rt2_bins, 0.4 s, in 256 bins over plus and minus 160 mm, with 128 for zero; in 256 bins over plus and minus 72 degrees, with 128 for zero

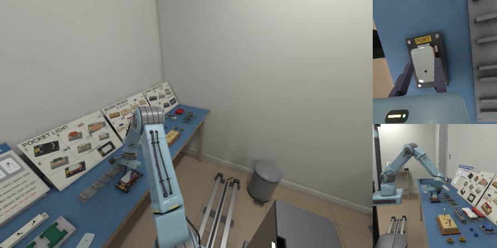R 512 -202 53, -1 53 -85, 100 1 0, 44. Base. Camera -20 104 691, 38 -76 -52, -90 -44 0

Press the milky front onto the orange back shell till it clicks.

0 128 128 124 128 128 128 134 128 128 128
